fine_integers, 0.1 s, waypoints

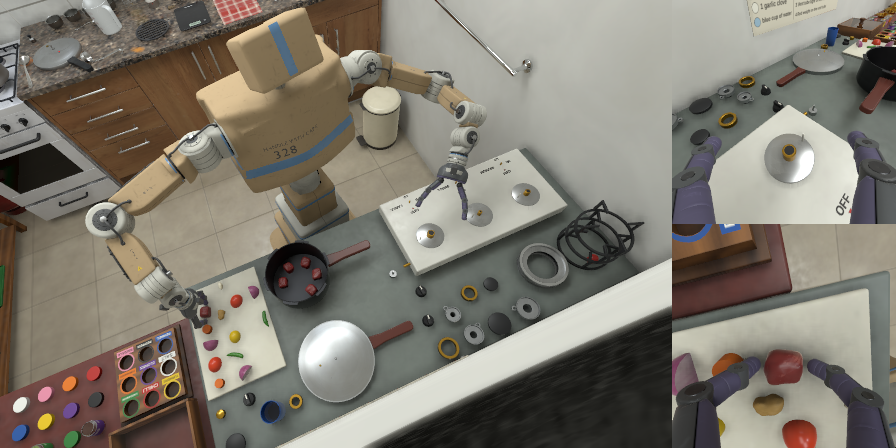R 265 -558 829, 0 0 -100, -90 43 0, 48, tips 0 -32 146, 0 32 146. L 472 270 985, 49 -69 -53, -82 -58 0, 126, tips 0 75 146, 0 -74 147. Base. Camera 798 -250 1970, -43 19 -88, 54 84 -8
26474,-55770,82946,16812,-26522,24,4766,0,-3232,14553,0,3194,14643,47236,27046,98505,21440,-11112,11848,12610,0,7453,14603,0,-7399,14658,0,0,0

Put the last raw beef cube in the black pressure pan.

26477,-55723,82943,16815,-26523,27,2126,0,-2380,14556,0,2279,14642,47244,27088,98483,21468,-11042,11874,12610,0,7458,14601,0,-7409,14653,-3,-11,1
